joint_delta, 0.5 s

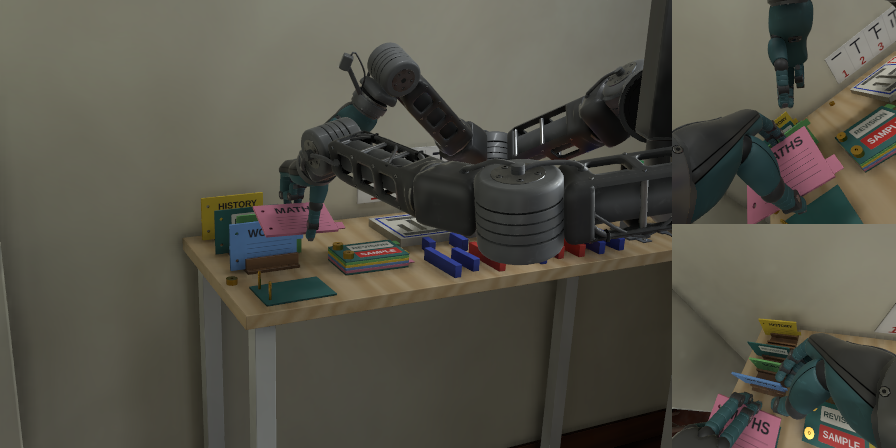R joints 45 38 -27 112 35 -104 115, 599 -241 178, 41 51 -76, 39 -85 -36, 23, tips 15 28 125, 24 65 126, 7 66 125, -10 40 66. L joints 80 12 -82 71 91 -38 -16, 620 -150 124, 14 -28 -95, -34 89 -31, 80, tips 15 0 125, 24 -94 126, 6 -95 125, -10 -43 56. Torso joints 204. Base. Camera 578 1203 541, -1 -95 -30, -100 1 2

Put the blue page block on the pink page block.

R499544378540357500481501t500500500i500500500m500500500r500500500 L546434423445486389612485t501482501i500508501m500508500r500501501 T501 B500500500
